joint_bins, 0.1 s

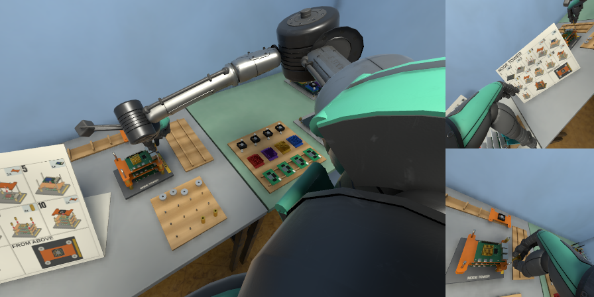R joints 92 51 -110 114 40 -84 112, 489 -223 151, 7 -4 -100, 79 -61 8, 3, tips 15 38 125, 24 55 126, 6 57 125, -10 41 60, -21 40 54. L joints 54 109 -49 122 110 -51 -14, 383 372 313, 0 0 -100, -88 48 0, 96, tips 15 12 123, 21 -106 124, 4 -106 125, -13 -107 122, -28 -104 102. Torso joints 337. Base. Head -46 46. Camera 74 -58 593, 45 -50 -74, -72 -70 3

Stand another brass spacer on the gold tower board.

126 128 127 128 126 129 129 0 128 128 128 128 128 128 128 128 128 128 128 128 128 128 128 128 128 128 128 128 128 128 255 128 128 128 128 128 128 128 128 128 128 128 128 128 128 128 128 128 128 128 128 128
